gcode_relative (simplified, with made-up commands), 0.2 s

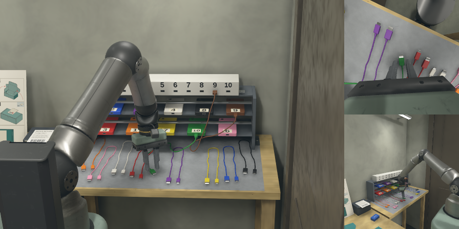R 584 -158 25, -12 -6 -99, -47 88 0, 23. Camera -1127 -412 978, 91 9 -40, 9 -100 -3

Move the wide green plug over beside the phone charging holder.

G91 G1 X-0.1 Y-0.4 Z-8.6
